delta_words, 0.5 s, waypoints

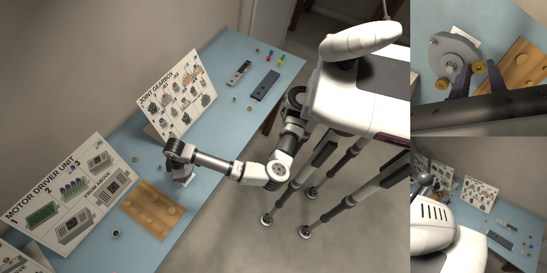R -113 1000 431, 0 100 -1, 16 -1 -99, 29. Base. Camera 1968, -1 85 53, 100 1 0

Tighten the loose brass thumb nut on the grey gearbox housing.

R right 0 ccw 52 tipleft 1 B500500500
